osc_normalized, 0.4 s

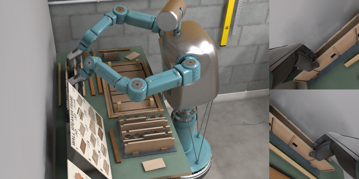R 679 -141 86, 1 0 -100, 100 0 1, 3, tips 15 38 124, 22 55 126, 3 56 125. L 680 102 85, 0 -1 -100, -100 0 0, 3, tips 15 -37 124, 22 -55 125, 3 -55 125. Base. Camera 631 1549 1197, -15 -78 -61, -98 18 1

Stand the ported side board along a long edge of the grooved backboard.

[-0.458, -0.005, 0.077, -0.008, 0.075, -0.001, 1.00, 0.000, 0.000, 0.000, 0.000, 0.000, 0.000, 0.000, 0.000, 0.000, -0.457, -0.004, 0.071, -0.008, 0.073, -0.002, 1.00, 0.000, 0.000, 0.000, 0.000, 0.000, 0.000, 0.000, 0.000, 0.000, 0.000, 0.000, 0.000]
